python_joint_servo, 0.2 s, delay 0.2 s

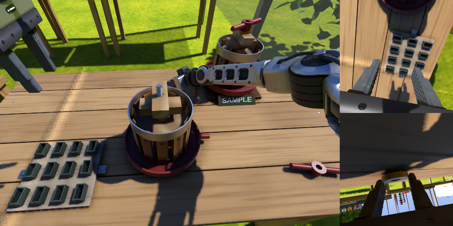R joints 80 16 -118 52 125 -6 156, 682 -49 23, 63 51 -59, -62 78 1, 38. L joints 114 54 -90 112 -70 103 -30, 380 220 286, 0 0 -100, -100 0 0, 53. Torso joints 416. Base. Head -3 49. Camera 118 -5 465, 65 -4 -76, -6 -100 0
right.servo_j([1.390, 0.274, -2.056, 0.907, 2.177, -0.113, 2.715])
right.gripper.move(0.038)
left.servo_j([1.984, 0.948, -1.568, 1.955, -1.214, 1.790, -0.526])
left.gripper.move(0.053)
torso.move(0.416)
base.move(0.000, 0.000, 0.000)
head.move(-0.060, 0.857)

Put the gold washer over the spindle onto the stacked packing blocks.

right.servo_j([1.601, 0.406, -2.085, 1.183, 2.228, -0.200, 2.674])
right.gripper.move(0.028)
head.move(-0.062, 0.856)
